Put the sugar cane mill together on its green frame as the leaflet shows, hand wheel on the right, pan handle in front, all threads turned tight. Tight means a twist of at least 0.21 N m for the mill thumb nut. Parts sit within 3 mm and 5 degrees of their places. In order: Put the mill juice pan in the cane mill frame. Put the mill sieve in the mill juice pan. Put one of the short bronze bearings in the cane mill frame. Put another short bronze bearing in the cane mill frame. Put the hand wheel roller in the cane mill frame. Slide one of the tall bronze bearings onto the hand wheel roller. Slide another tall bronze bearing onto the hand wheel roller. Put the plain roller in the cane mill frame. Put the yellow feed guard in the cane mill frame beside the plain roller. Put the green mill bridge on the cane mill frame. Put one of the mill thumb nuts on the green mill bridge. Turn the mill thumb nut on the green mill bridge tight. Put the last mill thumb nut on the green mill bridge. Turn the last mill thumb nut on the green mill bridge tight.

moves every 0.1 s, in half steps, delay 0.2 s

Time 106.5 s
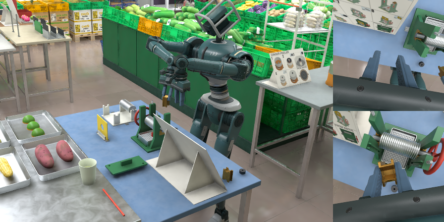C523 R502691730480591462411500546025e481632819 L520676681501600500445501583031e592634695

R417484521500550502500
R425486519500546502500
R454490512500526500500
R486494504500508500500
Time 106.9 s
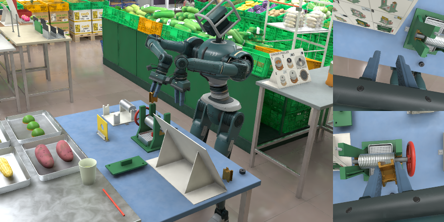C523 R483687734468591473435500576025e480630821 L520676681501600500445501583031e592634695

hold
hold
hold
hold
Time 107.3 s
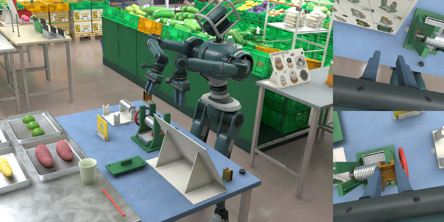C523 R477686735465591477445500583025e480630822 L520676681501600500445501583031e592634695

R498516502
R498532502
R498532502
R500520500
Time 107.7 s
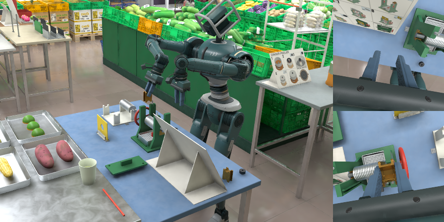C523 R477688736465591477444500583025e480630822 L520676681501600500445501583031e592634695

R500512500
hold
R502504498
R504504496
